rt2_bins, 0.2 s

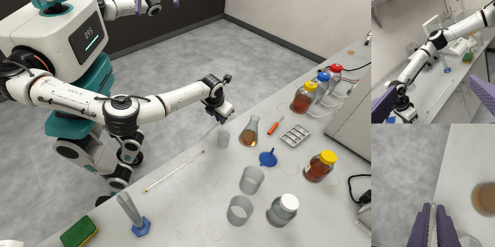R 619 -12 66, 20 30 -93, 77 -63 -4, 12. L 359 112 466, 12 -90 -43, -97 -1 -23, 128. Camera 573 -636 747, -11 65 -75, 99 14 -2

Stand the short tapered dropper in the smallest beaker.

0 122 128 148 152 114 138 235 128 128 128 128 128 128 0
